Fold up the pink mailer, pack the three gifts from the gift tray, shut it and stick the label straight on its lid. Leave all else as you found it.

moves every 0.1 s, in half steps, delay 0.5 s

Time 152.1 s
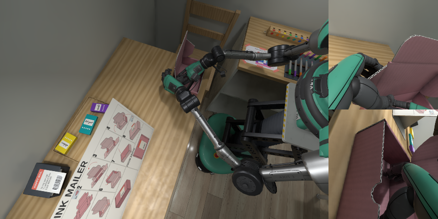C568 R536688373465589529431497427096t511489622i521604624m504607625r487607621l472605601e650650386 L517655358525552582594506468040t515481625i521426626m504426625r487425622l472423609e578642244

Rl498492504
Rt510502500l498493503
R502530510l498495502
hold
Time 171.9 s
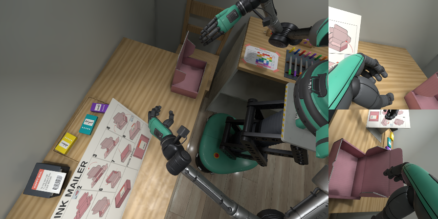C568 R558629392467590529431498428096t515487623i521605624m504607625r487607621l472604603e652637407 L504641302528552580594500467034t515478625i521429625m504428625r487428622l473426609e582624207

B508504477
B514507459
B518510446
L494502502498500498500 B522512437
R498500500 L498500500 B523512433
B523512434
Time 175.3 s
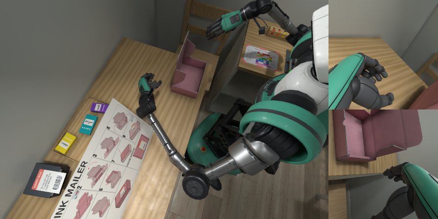C568 R575648418479590539410498457096t515487623i521605624m504607625r487607621l472604603e680642411 L493660353554553565577499436034t515478625i521429625m504428625r487428622l473426609e535652239

Lt500528497i495474496m502519459r502527456l506533468
Lt501520496m501509471r502513461l504525457
Lm500501485r501503477l501509465
Lt500504499m500500492l500501482
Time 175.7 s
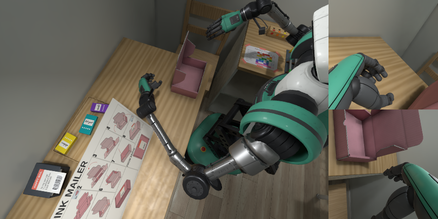C568 R575649418479590539410498457096t515487623i521605624m504607625r487607621l472604603e680642410 L493660353555553565577499436035t515479625i521427626m504430625r487428622l473426609e535652239

Li500499500r500500494l500499494
hold
hold
hold
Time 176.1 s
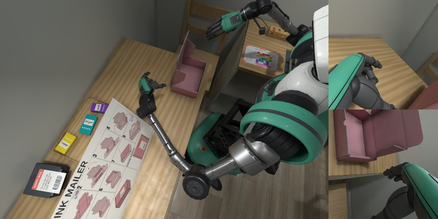C568 R576649418479590539410498457096t515487623i521605624m504607625r487607621l472604603e680642410 L493660353555553565577499436067t515508624i516397624m506456582r490460578l479461578e535652239

L476498498481494512500t500495501i500504501
L448496498462488523500i500505502
L425498494449486530500t500496501
L412506489442486533500
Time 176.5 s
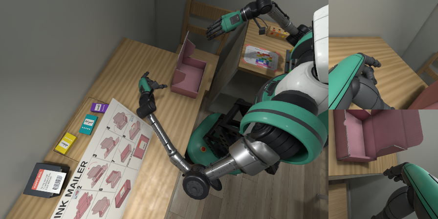C568 R576649418479590539410498457096t515487623i521605624m504607625r487607621l472604603e680642410 L493660353555553565577499436072t515512623i515394623m506456574r490460567l478461560e535652239

L402512479438486534500
L396520473438486534500
L394526470438488534500
L394530470438490534500
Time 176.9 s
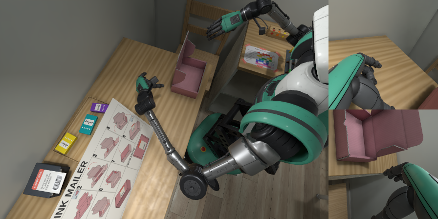C568 R576649418479590539410498457096t515487623i521605624m504607625r487607621l472604603e680642410 L488660352547565559580497440067t515509624i515398625m506456574r490460566l478461560e530647240

L398530468438490534500
L399532466438492534500
L401532460440494534500
L409532458444494532500
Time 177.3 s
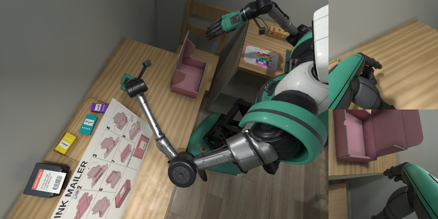C568 R576649418479590539410498457096t515487623i521605624m504607625r487607621l472604603e680642410 L466664347523593528586493450065t515508624i515399625m506456574r490460566l478461560e520639251

L426526464455496528500
L445522474467498519500
L471514485481500512500
hold
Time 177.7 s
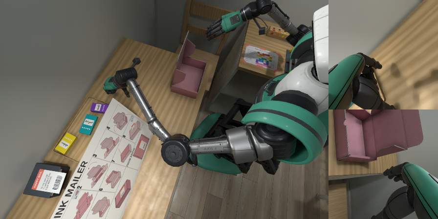C568 R576649418479590539410498457096t515487623i521605624m504607625r487607621l472604603e680642410 L443671338499599485591495459065t515508624i515399625m506456574r490460566l478461560e514634267

hold
hold
hold
hold
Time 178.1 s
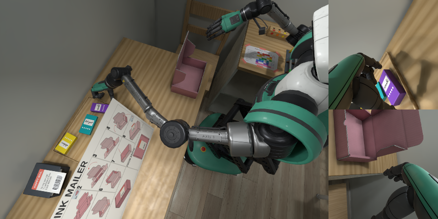C568 R576649418479590539410498457096t515487623i521605624m504607625r487607621l472604603e680642410 L426675329483587453593499464065t515508624i515399625m506456574r490460566l478461560e514630280

L501502502
L501504502
hold
hold
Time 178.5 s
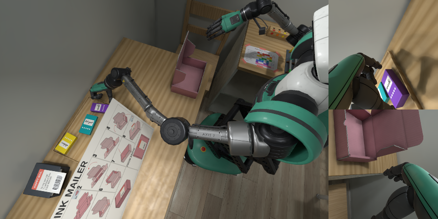C568 R576649418479590539410498457096t515487623i521605624m504607625r487607621l472604603e680642410 L425676329481585451593500464065t515508624i515399625m506456574r490460566l478461560e514630281

hold
L496518500
L492534501
L494536500
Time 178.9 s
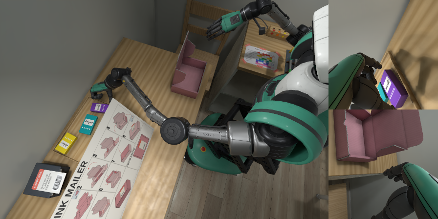C568 R576649418479590539410498457096t515487623i521605624m504607625r487607621l472604603e680642410 L425676329481585451593500464065t515508624i515399625m506456574r490460566l478461560e514630281

L498528501
L500524500
L500520500
L500510500
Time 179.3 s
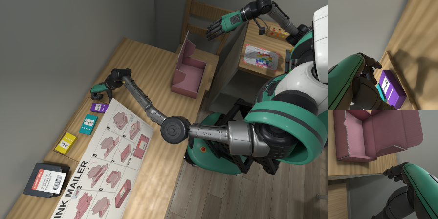C568 R576649418479590539410498457096t515487623i521605624m504607625r487607621l472604603e680642410 L424679329481585451593500464065t515508624i515399625m506456574r490460566l478461560e514631282

hold
hold
hold
hold
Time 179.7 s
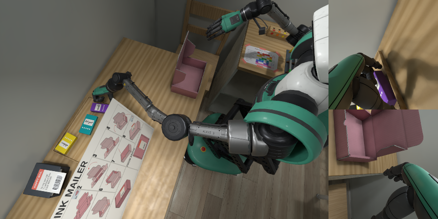C568 R576649418479590539410498457096t515487623i521605624m504607625r487607621l472604603e680642410 L423685329481585451593500464065t515508624i515399625m506456574r490460566l478461560e515632285

hold
L499496498
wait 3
L500502500
L500508500
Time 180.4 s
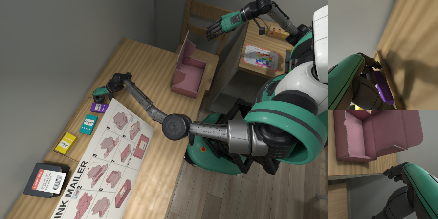C568 R576649418479590539410498457096t515487623i521605624m504607625r487607621l472604603e680642410 L423686329481585451593500464065t515508624i515399625m506456574r490460566l478461560e516633285

L500512500
L502510499
Lt502499501
hold
L499508498
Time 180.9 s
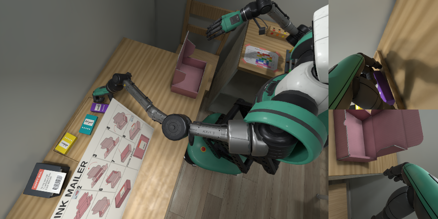C568 R576649418479590539410498457096t515487623i521605624m504607625r487607621l472604603e680642410 L423686329481585451593500464065t515508624i515399625m506456574r490460566l478461560e516633285

Lt504499500i502501500
Lt503497501i501504501
L501508504t502491502i501510502m500500498r500499498l501499498
L507506512501500497500t502488502i501511503m500500497r500500497
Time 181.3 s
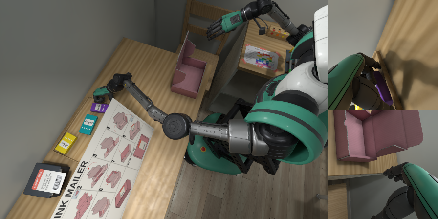C568 R576649418479590539410498457096t515487623i521605624m504607625r487607621l472604603e680642410 L423687329481585451593500464065t513507624i514399625m506456574r490460566l478461560e516633286

L511506524503500497500t503492502i502508502m500500497r500500497l501500497
L517506534505502496500t504498501i503503501m500500497r500500497l500500498
L522506541507504497500t504501500i502501500m500500497r500500497l500500498
L523506543507504497500t504502500i503499500m500500497r500499498l500499498
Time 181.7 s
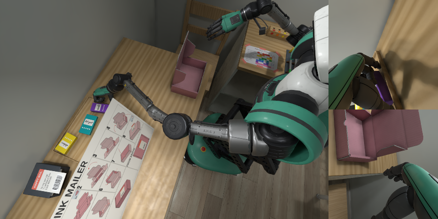C568 R576649418479590539410498457096t515487623i521605624m504607625r487607621l472604603e680642410 L423687329481585451593500464065t512508624i514399625m506456574r490460566l478461560e516633286

L525506544507504495500t504502500m500500499
L529506547509504495500t504503500i502498500m500500501r500499500l500500501
L531506548511506494500m500500502r500500501
L531506548511506494500m500501502r500500502l500501502
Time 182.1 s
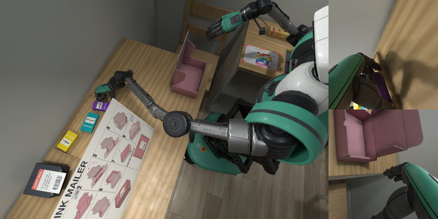C568 R576649418479590539410498456096t515487623i521605624m504607625r487607621l472604603e680642410 L426687334481586453593500463057t511502625i513404626m506456570r490460562l479461556e516633288

L533506547511506494500i503499500m500501502
L535506547511506494500t504501500
L537506546511508494500
L539506545512510493500
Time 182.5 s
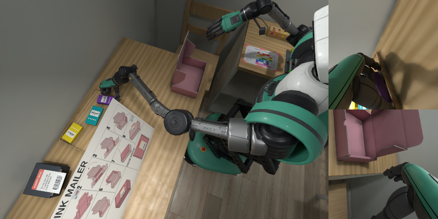C568 R576649418479590539410498457096t515487623i521605624m504607625r487607621l472604603e680642410 L431687343482589458592500461059t511503625i513403626m506456569r490459561l479460556e517633290

L542506544512512493500t504501500
L544506541512512491500
L545506539512512491500t504501500r500500501
L546506536514514491500i502500501m500500501l501500501
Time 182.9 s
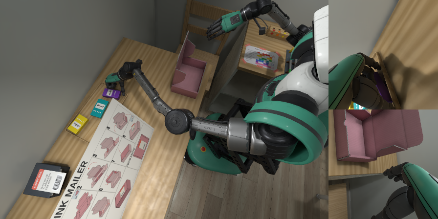C568 R576649418479590539410498457096t515487623i521605624m504607625r487607621l472604603e680642410 L437687353484593466591500458059t511504625i513402625m506457571r490459563l478461557e518635291

L546506532512514491500t503501500
L545506528512514491500
L545506523510514492500
L545506522510516492500t503499501i501503501
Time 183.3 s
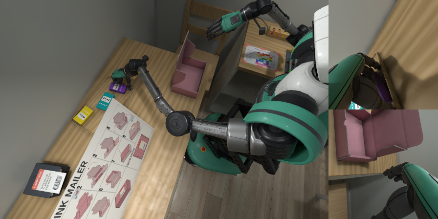C568 R576649418479590539410498457096t515487623i521605624m504607625r487607621l472604603e680642410 L445686361486596475587500451060t512504625i513401625m506457571r490459563l478461557e519637290

L545506517510516492500t503496501i501505501m500499498r500500499l500500499
L544506513508516493500t503494501i501506501m500500497r500500497l500500498
L541506508506514493500t503490501i502510502m500500497
L541508506506514493500t502488502i502513503m500500497r499500497l500500498
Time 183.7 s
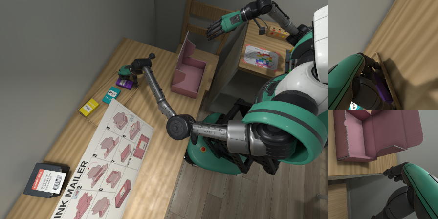C568 R576649418479590539410498457096t515487623i521605624m504607625r487607621l472604603e680642410 L454686368489598484582500443061t512505625i514400625m506457572r490459564l479461558e520641287

L538508505506514493500t502494501i502508502m500500497r499500497l501499498
L536510504506514493500t503499500i502502500m500500497l501499498
L524510502505510496500t503500500m500500497r500499497l500499498
L513510501501506497500t503499500i502499500l500500498
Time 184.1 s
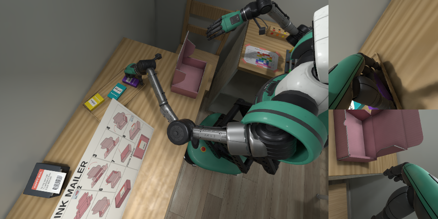C568 R576649418479590539410498457096t515487623i521605624m504607625r487607621l472604603e680642410 L463686371492599491575500434058t513503625i513402626m506457570r490459562l479461557e521644283

Lt502500500i501498500m500499498r500499498l500499498
Lt502501500i501497499
Lt502502500i501496499r500499499
L504502500t502504500i501495499m500500501r500500501l500500501
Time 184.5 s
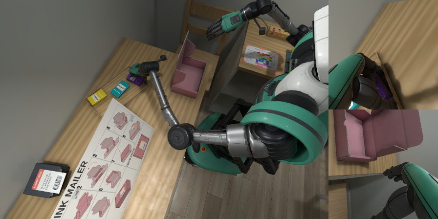C568 R576649418479590539410498457096t515487623i521605624m504607625r487607621l472604603e680642410 L470686372496600496569500428048t512497626i514411628m506457566r490459559l479460554e522646279

L503484501t502505500i501494499m500500502r500500502
L499462498t501503500m500500503l500501502
L495444493t501496500i501500500
L494442489t501489501i501509501m501500500l501500500
L494458489t500507498i500491498m500500501r500500501l501500501
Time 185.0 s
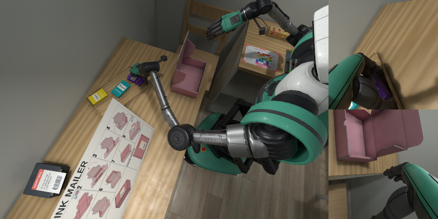C568 R576649418479590539410498457096t515487623i521605624m504607625r487607621l472604603e680642410 L470686372496600496568500427050t513498626i514410628m506456564r490458557l478459552e522646279

L496480495t500510498i500488497m500500506r500501503l500501503
Lr500501503l500501503
Lt500504499m500500506
L499496498r500500502l500500502
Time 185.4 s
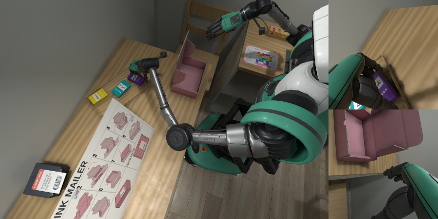C568 R576649418479590539410498457096t515487623i521605624m504607625r487607621l472604603e680642410 L470677372496600496568500427052t515499626i515409628m506456567r490458559l478460554e520644278

L496484495m500501502r500500502
L492476495r500500502
L494484496r500500502l501500502
L499496498500498500500r500500502
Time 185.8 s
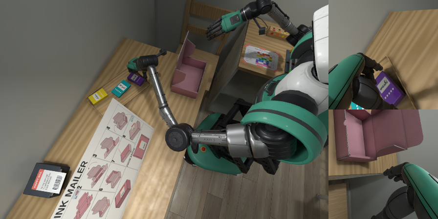C568 R576649418479590539410498457096t515487623i521605624m504607625r487607621l472604603e680642410 L469674371496600496568499427061t515506625i515404627m506456572r490459562l478461556e519642278

hold
Lr500501501
L500498500
Lt500501500i501494499m500500506r500501502
